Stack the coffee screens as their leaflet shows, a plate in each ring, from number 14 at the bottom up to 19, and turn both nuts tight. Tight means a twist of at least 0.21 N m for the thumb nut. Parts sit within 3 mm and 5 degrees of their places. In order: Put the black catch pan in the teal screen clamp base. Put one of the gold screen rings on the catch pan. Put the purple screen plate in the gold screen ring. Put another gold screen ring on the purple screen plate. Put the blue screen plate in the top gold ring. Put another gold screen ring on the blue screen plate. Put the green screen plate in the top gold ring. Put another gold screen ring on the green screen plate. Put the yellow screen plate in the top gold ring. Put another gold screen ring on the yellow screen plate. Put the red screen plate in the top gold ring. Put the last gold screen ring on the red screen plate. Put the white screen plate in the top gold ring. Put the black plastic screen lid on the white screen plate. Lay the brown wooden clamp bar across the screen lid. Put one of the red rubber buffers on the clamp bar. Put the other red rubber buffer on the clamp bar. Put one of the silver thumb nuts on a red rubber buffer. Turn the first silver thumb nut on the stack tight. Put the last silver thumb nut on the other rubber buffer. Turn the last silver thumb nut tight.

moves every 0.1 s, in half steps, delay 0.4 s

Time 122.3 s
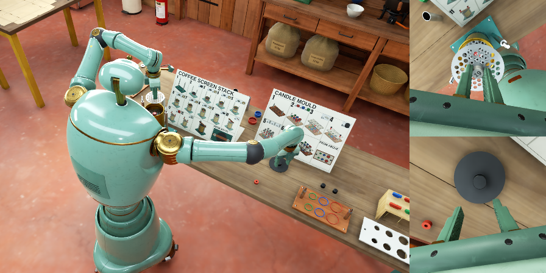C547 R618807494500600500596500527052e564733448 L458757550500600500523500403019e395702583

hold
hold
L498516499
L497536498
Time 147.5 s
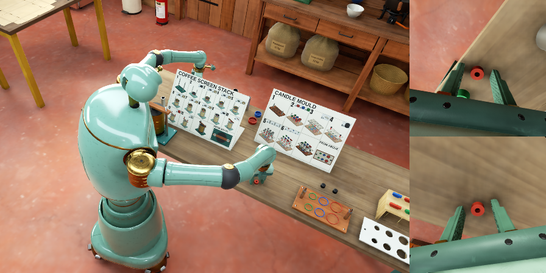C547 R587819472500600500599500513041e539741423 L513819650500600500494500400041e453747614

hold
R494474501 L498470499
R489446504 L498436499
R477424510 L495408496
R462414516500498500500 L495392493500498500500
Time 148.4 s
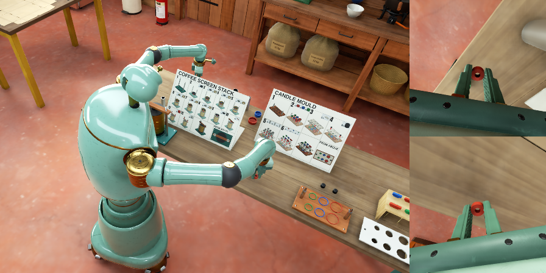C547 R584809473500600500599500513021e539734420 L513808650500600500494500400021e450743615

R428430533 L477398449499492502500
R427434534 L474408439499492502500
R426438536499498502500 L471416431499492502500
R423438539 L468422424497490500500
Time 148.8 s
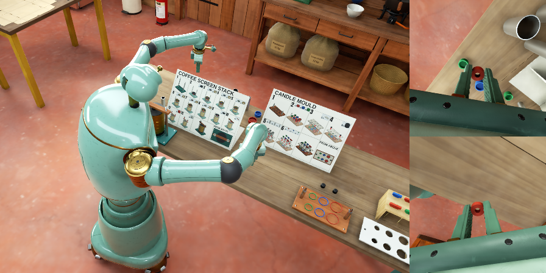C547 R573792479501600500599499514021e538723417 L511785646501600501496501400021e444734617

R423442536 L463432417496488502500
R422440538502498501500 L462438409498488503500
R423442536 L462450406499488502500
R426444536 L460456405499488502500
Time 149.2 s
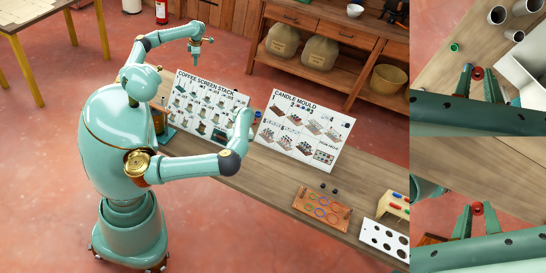C547 R556776487501600500599500515021e536713417 L505763631501600502503502400021e438728617

R438454530 L465468419496490502500e478464493
R454468522500498500500 L473478438496492502500e477452490
R473482512 L484486462499494502500e483466492
Le495484496
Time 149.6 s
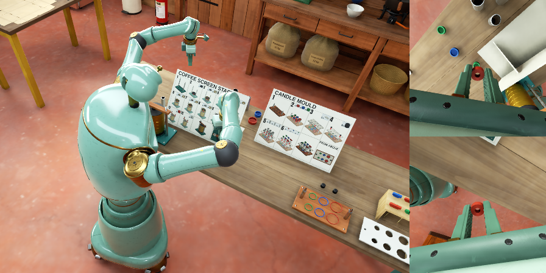C547 R541765494500600500599500516021e533705422 L499752615501600502510501401021e432724617

hold
hold
hold
hold
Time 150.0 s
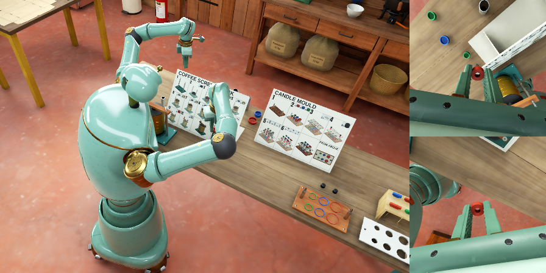C547 R531758498500600500599500517021e531701426 L493747601500600501516501401021e428717616

R501498498
L500498497
R500498500
hold
hold
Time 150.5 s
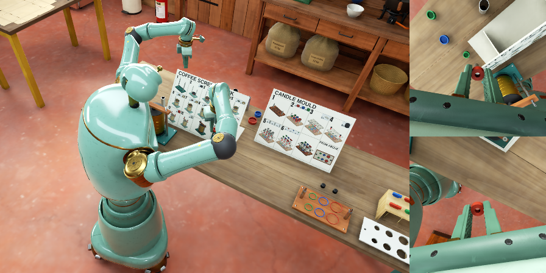C547 R531758498500600500599500517021e531701426 L493747601500600500516501401021e428716616

B499501500
B495505501
B489511504
B484516506
B479521508
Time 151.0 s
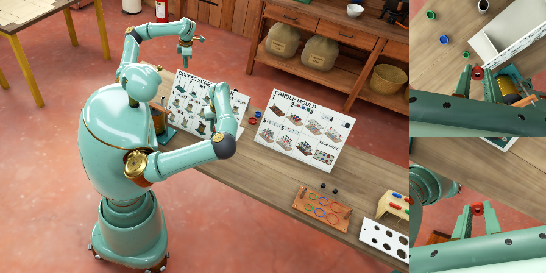C547 R531758498500600500599500517021e531701426 L493747601500600500516500401021e428716616

B474525510
B470528511
B468530511
B466533512
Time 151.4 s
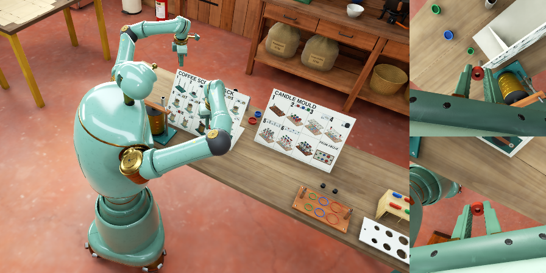C547 R524758503500600500598500518021e526701430 L485747605500600500518500402021e421716619

B465533513
B466533513
B468531512
B470529511
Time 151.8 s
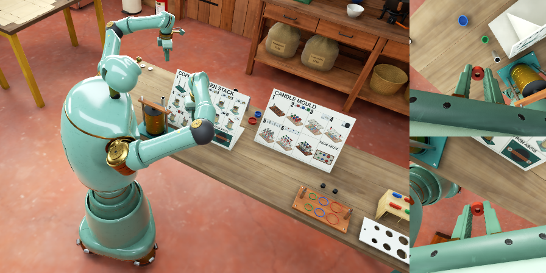C547 R508758515500600500598500521021e513701441 L465746616500600500521501402021e402716626

L501500498 B473526510
B477522508
B482517506
B488512505
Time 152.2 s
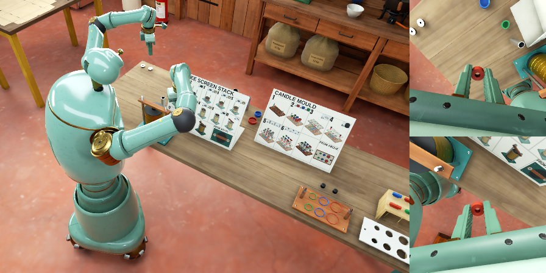C547 R491758527500600500597500525021e496701454 L445747626500600500524500403021e379716635

B494506503
hold
hold
hold
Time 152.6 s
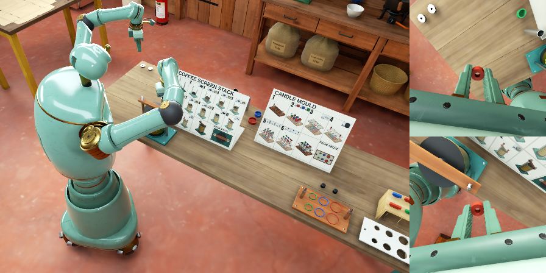C547 R476758535500600500596500527021e485701463 L428747633500600500527500404021e362716641

hold
hold
hold
R499500494 L501500496
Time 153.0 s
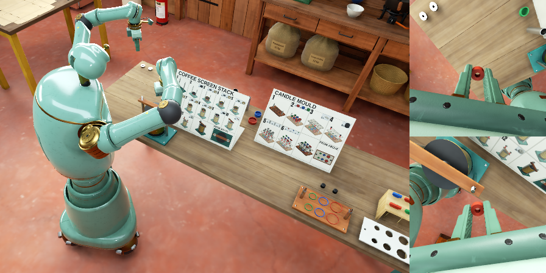C547 R475758536500600500596500527021e483701464 L427747634500600500527501404021e360716641

R503500474 L504504475
R507498452 L511508450498500499500
R509498441 L517512424
R508500445 L521516409
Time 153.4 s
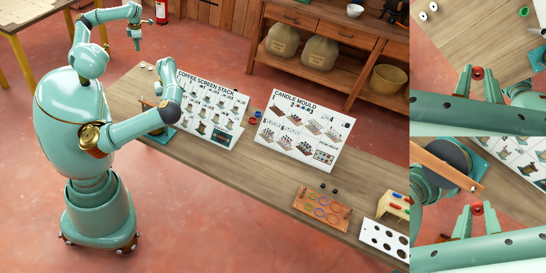C547 R475758536500600500596500527021e483701464 L427747634500600500527500404021e360716641

R505500468 L523520403
R501500488 L524520402
L523520403
L523518401
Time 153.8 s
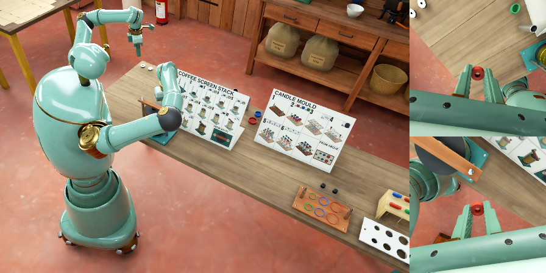C547 R477758528501600501596499527021e484701455 L429748624500600500527500404021e362714641

L523518401497502498500
L523518401
L523520401
L521520402
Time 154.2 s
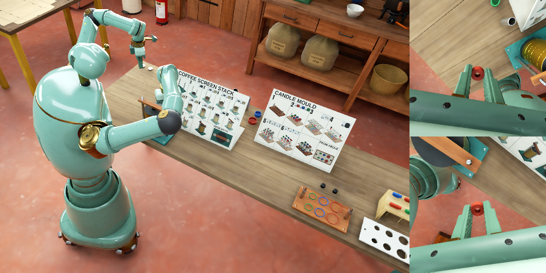C547 R477758524500600500596500527021e484701452 L435753601499600501528501404021e373707639

L523518401
L522518405
L518514420
L513510442
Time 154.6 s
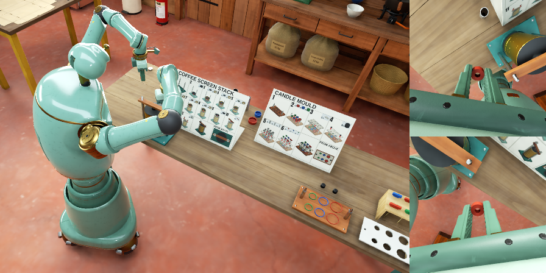C547 R477758524500600500596500527021e484701452 L440757581500600501527501404021e388700633

L508506468
L501502488
hold
hold
